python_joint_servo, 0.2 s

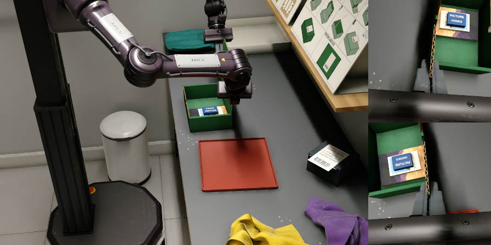R joints 46 43 -55 69 -67 8 18, 538 -179 952, 6 63 -78, 99 -12 -2, 2. L joints 54 39 -70 71 -60 12 25, 540 114 953, 2 -63 -78, -100 -6 2, 2. Torso joints 890. Base. Camera 277 -1600 1870, 5 82 -57, 100 -9 -4
right.servo_j([0.797, 0.756, -0.961, 1.208, -1.170, 0.146, 0.316])
right.gripper.move(0.002)
left.servo_j([0.949, 0.685, -1.226, 1.233, -1.042, 0.209, 0.444])
left.gripper.move(0.002)
torso.move(0.890)
base.move(0.000, 0.000, 0.000)

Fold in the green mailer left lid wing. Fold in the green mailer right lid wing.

right.servo_j([0.783, 0.765, -0.950, 1.230, -1.158, 0.137, 0.337])
right.gripper.move(0.000)
left.servo_j([0.937, 0.695, -1.217, 1.252, -1.031, 0.197, 0.463])
left.gripper.move(0.000)
